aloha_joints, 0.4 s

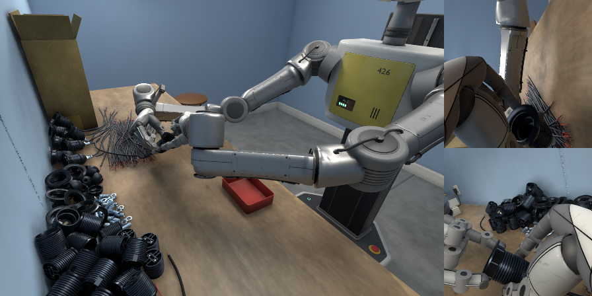R joints 55 18 45 40 -130 102 150, 747 -228 80, -32 76 -56, 86 48 16, 17, tips 15 26 133, 17 71 135, 7 48 68, -11 46 60. L joints 76 16 -67 47 -40 50 45, 723 -207 105, 48 -63 -61, 71 69 -15, 34, tips 13 -15 134, 16 -82 135, 7 -47 74, -11 -43 66. Torso joints 547. Camera 934 392 455, -47 -72 -51, -85 53 4
[1.320, 0.275, -1.165, 0.822, -0.703, 0.873, 0.786, 0.33, 0.013, -0.015, 0.134, 0.016, -0.082, 0.135, 0.007, -0.047, 0.074, -0.011, -0.043, 0.066, 0.961, 0.310, 0.777, 0.705, -2.264, 1.774, 2.627, 0.16, 0.015, 0.026, 0.133, 0.017, 0.071, 0.135, 0.007, 0.048, 0.068, -0.011, 0.046, 0.060, 0.547]

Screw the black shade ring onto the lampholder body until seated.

[1.563, 0.178, -1.365, 0.577, -0.890, 1.212, 0.299, 0.18, 0.013, -0.023, 0.133, 0.016, -0.073, 0.134, 0.007, -0.047, 0.069, -0.011, -0.045, 0.061, 0.961, 0.309, 0.776, 0.708, -2.264, 1.775, 2.629, 0.02, 0.017, 0.065, 0.118, 0.024, 0.031, 0.115, 0.007, 0.048, 0.068, -0.011, 0.045, 0.060, 0.547]
